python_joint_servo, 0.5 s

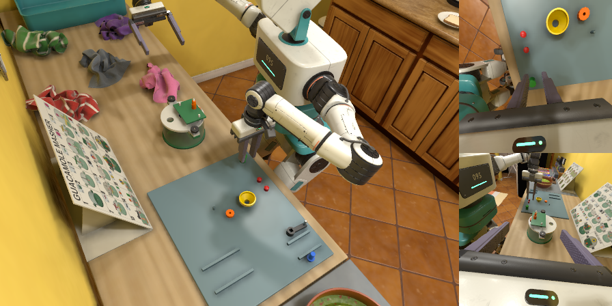R joints 124 57 -121 74 -8 89 -86, 464 -215 242, -16 89 -43, 98 17 0, 128. L joints 114 67 -93 129 -70 96 -18, 333 250 89, 1 -6 -100, 99 16 0, 32. Torso joints 292. Base. Camera 696 851 893, -29 -59 -75, -92 39 6
right.servo_j([2.159, 0.993, -2.113, 1.288, -0.136, 1.555, -1.503])
right.gripper.move(0.128)
left.servo_j([1.990, 1.167, -1.617, 2.243, -1.215, 1.675, -0.310])
left.gripper.move(0.032)
torso.move(0.292)
base.move(0.000, 0.000, 0.000)

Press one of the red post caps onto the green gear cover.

left.servo_j([1.919, 1.373, -1.658, 2.342, -1.343, 1.707, -0.422])
